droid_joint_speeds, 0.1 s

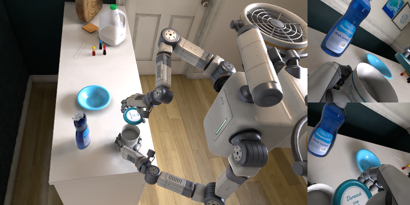R joints 101 33 -110 123 -121 93 -57, 418 -106 170, 0 0 -100, 86 -50 0, 91, tips 15 -8 124, 21 97 125, 4 98 125, -13 93 122, -27 92 108. L joints 2 13 -24 89 86 -33 3, 424 -55 59, -5 -96 -27, -100 5 0, 75, tips 15 -2 124, 21 -92 125, 4 -92 125, -13 -91 121, -27 -89 109. Torso joints 707. Camera 491 500 1013, -16 -62 -77, -99 5 16

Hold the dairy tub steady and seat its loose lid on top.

[-0.18, -0.41, -0.01, -0.18, -0.20, -0.10, 0.07, 0.21, 0.000, 0.000, 0.000, 0.000, 0.000, 0.000, 0.000, 0.000, 0.000, 0.000, 0.000, 0.000, 0.000, 0.000, 0.000, 0.00, 0.00, 0.00, 0.00, -0.01, 0.00, 0.01, 0.38, 0.000, 0.000, 0.000, 0.000, 0.000, 0.000, 0.000, 0.000, 0.000, 0.000, 0.000, 0.000, 0.000, 0.000, 0.000, 0.000]
